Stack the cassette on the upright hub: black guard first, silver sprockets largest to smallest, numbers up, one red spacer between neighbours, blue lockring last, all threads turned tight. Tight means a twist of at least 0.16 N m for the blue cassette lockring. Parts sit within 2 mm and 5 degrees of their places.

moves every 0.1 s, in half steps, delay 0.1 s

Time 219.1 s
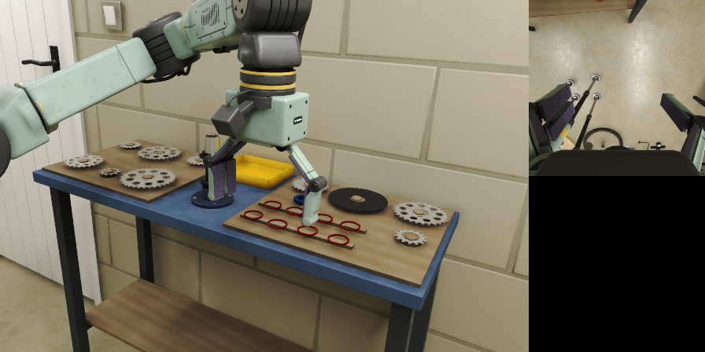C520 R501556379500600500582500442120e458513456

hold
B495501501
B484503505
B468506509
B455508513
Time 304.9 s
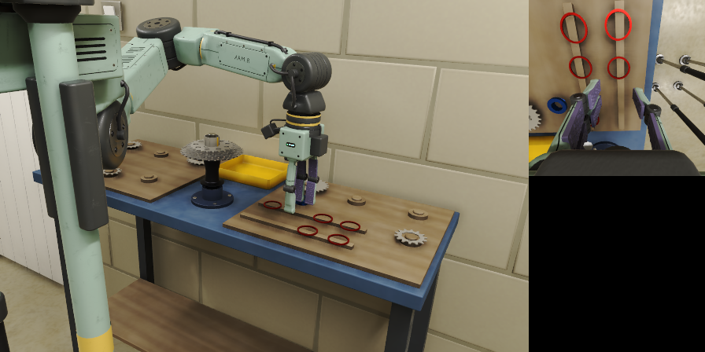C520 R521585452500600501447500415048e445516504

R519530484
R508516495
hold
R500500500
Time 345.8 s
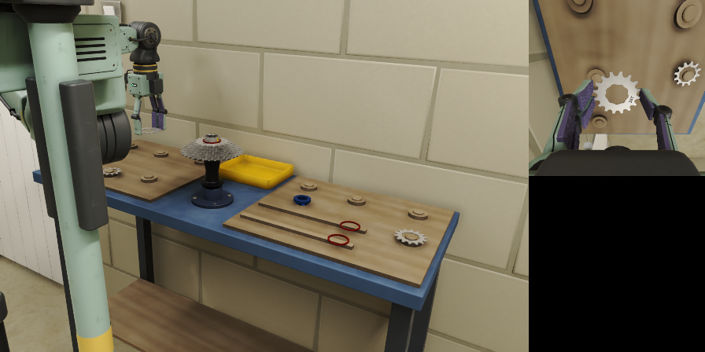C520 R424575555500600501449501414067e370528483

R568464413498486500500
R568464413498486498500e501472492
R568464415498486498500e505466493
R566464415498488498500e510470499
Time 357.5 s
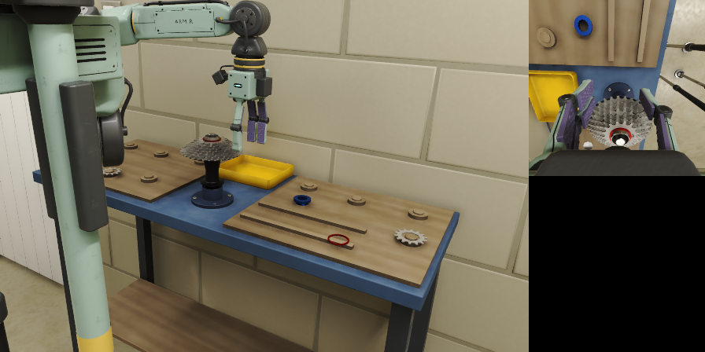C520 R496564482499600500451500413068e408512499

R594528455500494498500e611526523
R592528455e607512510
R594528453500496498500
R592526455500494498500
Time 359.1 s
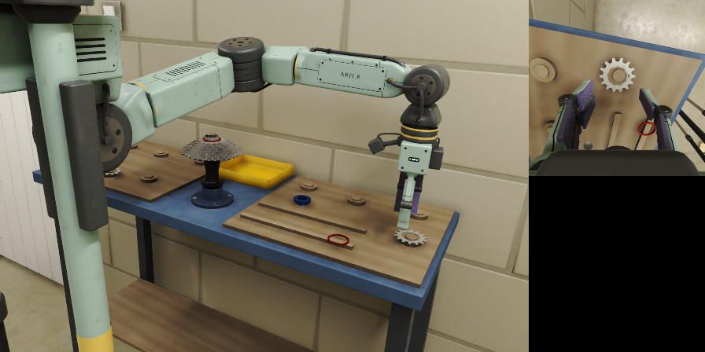C520 R572587446499600500464499407068e491524484

hold
hold
hold
R500514500
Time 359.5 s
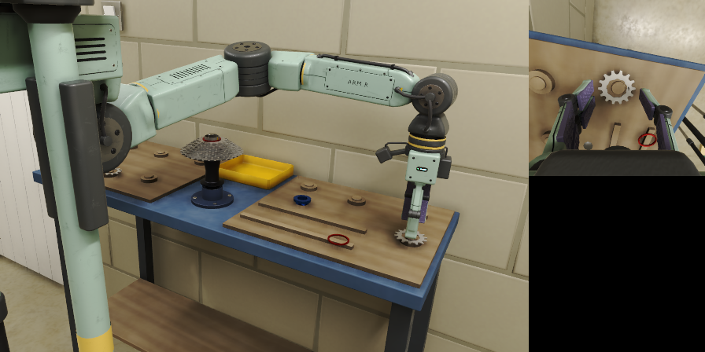C520 R575590444500600500464500407068e493525482

R502528500
R500528500
R500516500
hold
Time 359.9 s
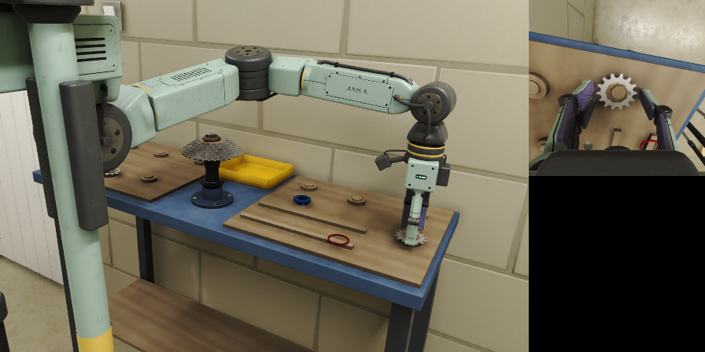C520 R575594444500600500464500407068e493528483

R500502500
R500500500500500500483
hold
hold
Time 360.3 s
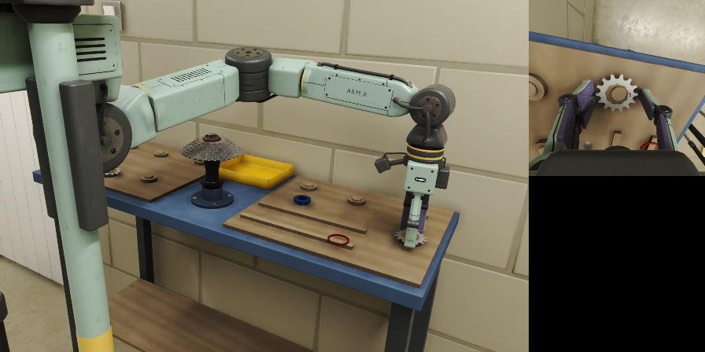C520 R575595444500600500464500407067e493528483

hold
hold
hold
hold
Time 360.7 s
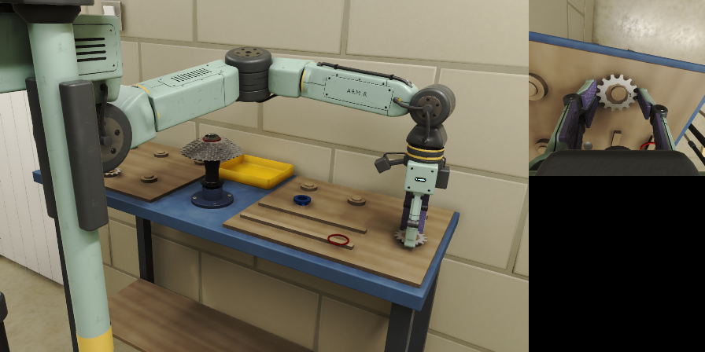C520 R575595444500600500464500407060e493528483

hold
R500498502
R500486502
R496472502
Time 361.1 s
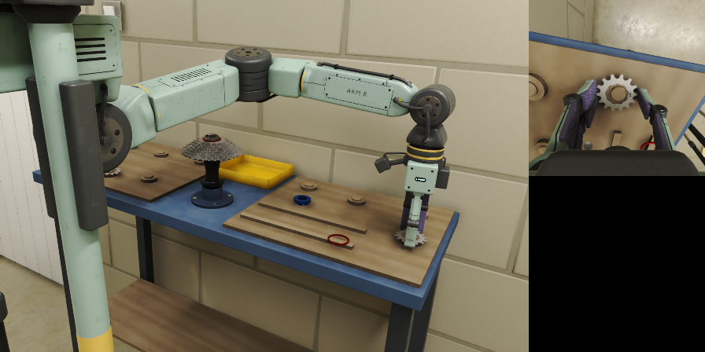C520 R575595444500600500464500407059e493528483

R481460508e481472510
R460454518500502500500e462464524
R435452532500504500500e440464540
R418458542500504500500e422472550
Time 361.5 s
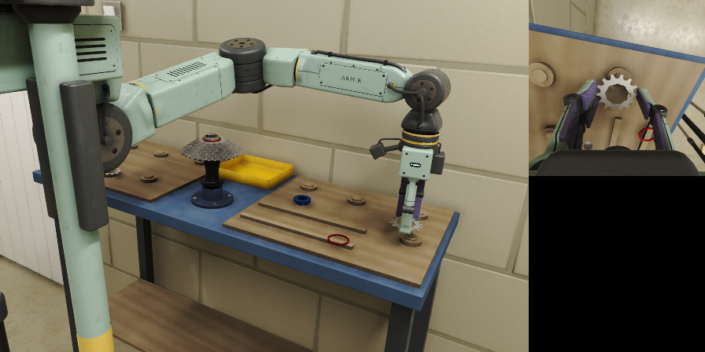C520 R570587446500600500464500407059e489523485

R410462545500504502500e412474551
R408466545498506502500e412476545
R406464545e406478541
R408466545500504502500e407482533
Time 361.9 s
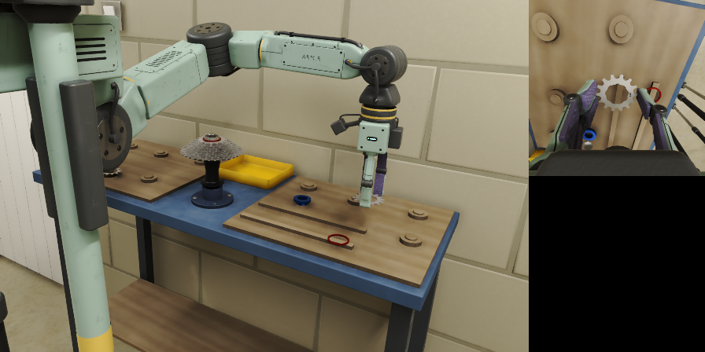C520 R552579455501600500460501408059e470517496

R406464547500504502500e402484528
R406464545500504502500e404486521
R406464545498504502500e399490518
R408466545498506502500e401494512
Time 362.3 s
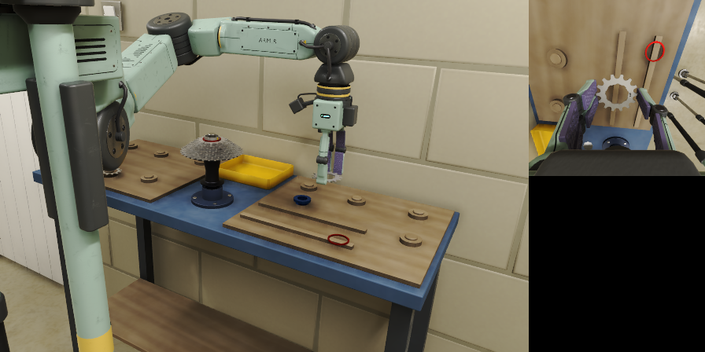C520 R532571465501600501458501409059e449513502

R410466545e400496506
R408466545500504502500e400500502
R406466545500504502500e399504496
R406468545500504502500e401506490
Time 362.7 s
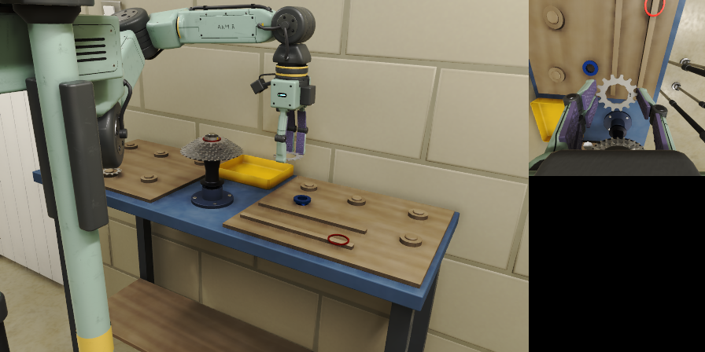C520 R512564474501600500455501411059e426512503

R404472547500506502500e400514486
R404476549e402520481
R402484548498504502500e403526477
R406492547498504502500e404512465
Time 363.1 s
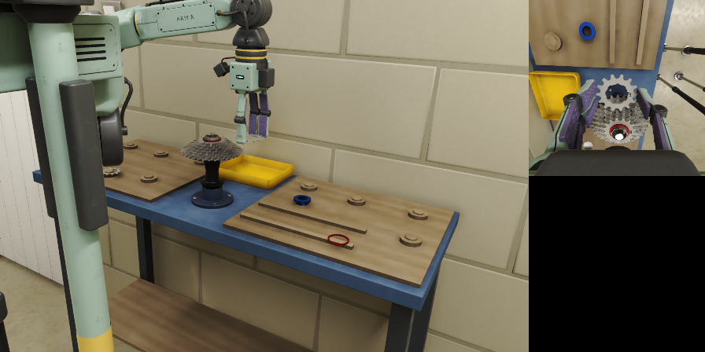C520 R492558484501600500452501412059e404515500

R421500540500504502500e418492458
R441504530500504502500e438496466
R466508517
R483512510
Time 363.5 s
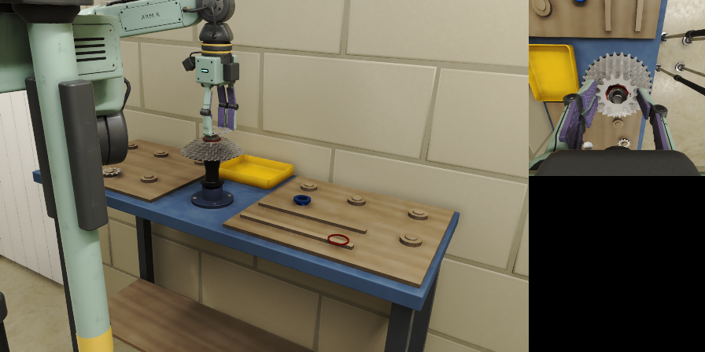C520 R475557492501600500449500414059e387517492

hold
hold
hold
hold
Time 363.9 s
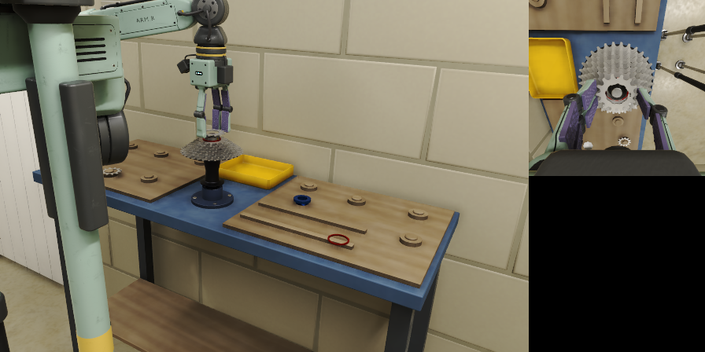C520 R473559493500600500449500414059e385518492

R500506500
R500510500
R500512500
R500512500
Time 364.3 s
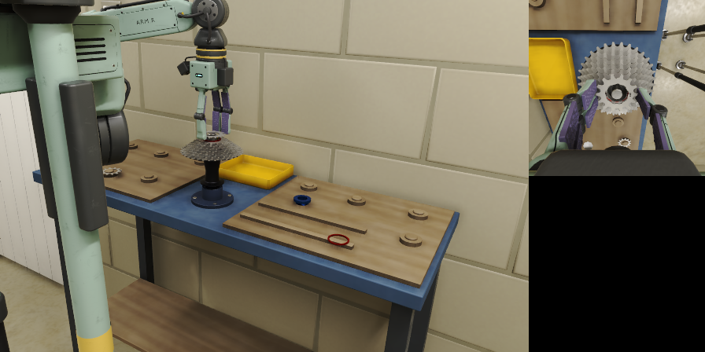C520 R473560493500600500449500414059e385519492

hold
R500502500
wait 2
R500502500
R500504500500500500510
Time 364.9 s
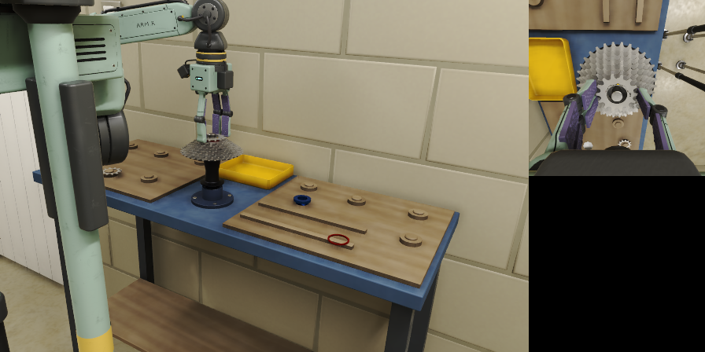C520 R473561493500600500449500414059e385520492

R500504500500500500509
hold
hold
R502496500
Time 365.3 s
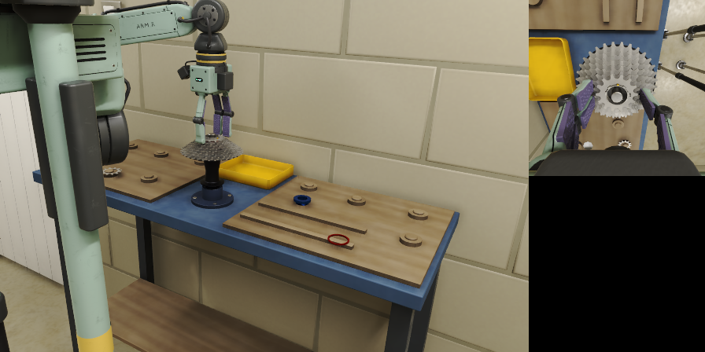C520 R473562493500600500449500414068e385520492

R507482493
R519470484500500500479
R541476466e541468512
R561494450e560464518
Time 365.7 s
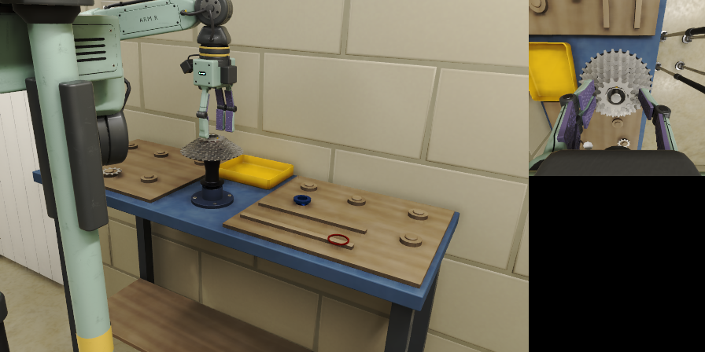C520 R476558491500600500449500414062e387518493

R574510439e577466523
R576522438e583476524
R576532436e587484524
R574538439e591508529
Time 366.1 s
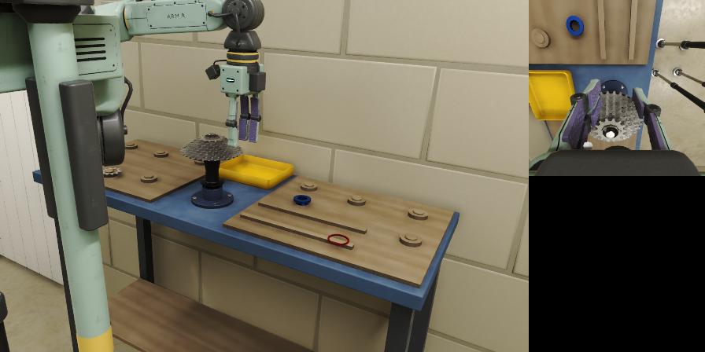C520 R492561478499600500449500414047e402511497

R574542439e600528533
R575542441
R575542441
R574542439
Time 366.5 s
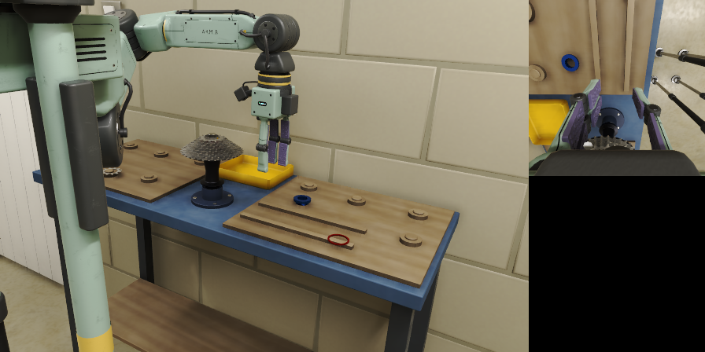C520 R508569465499600500449499414047e423513503

R574542439e600500494
R573542441e599498486
R573540441
R573540441
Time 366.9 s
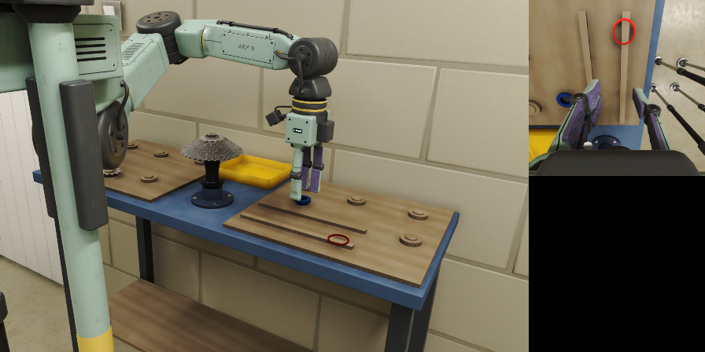C520 R523578452499600500449500414047e446513502

R569540445
R558538454e574512475
R537534468
R521528484
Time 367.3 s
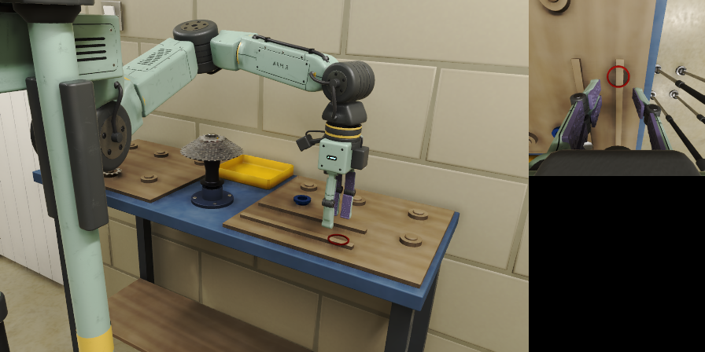C520 R537587441499600500449500414047e465517498

R508516495
R502506500
hold
hold
R500514500
